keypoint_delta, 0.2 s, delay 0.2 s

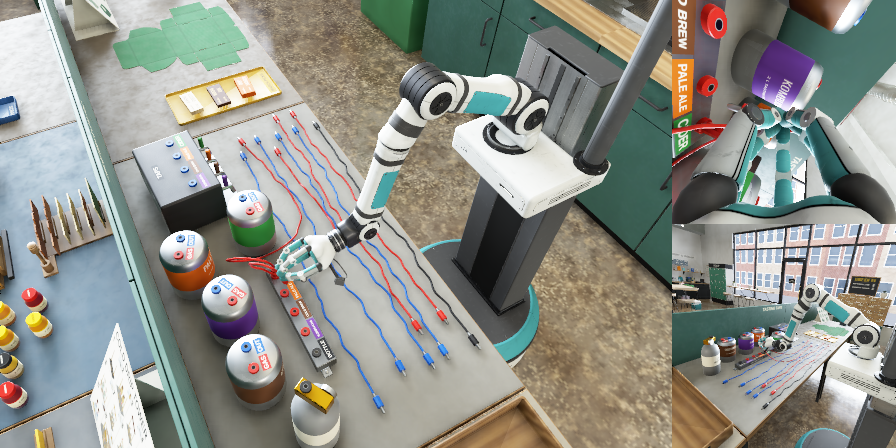R -144 1147 766, -85 23 -47, -41 -85 33, 8, tips 0 -12 147, 4 -3 143, 9 7 146, -8 9 146, -12 -2 145. Base. Camera 1285, 0 78 63, 100 0 0

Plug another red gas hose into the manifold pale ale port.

R489512496494488503501501497t500506497i499501500m493495496r506494496l506500498
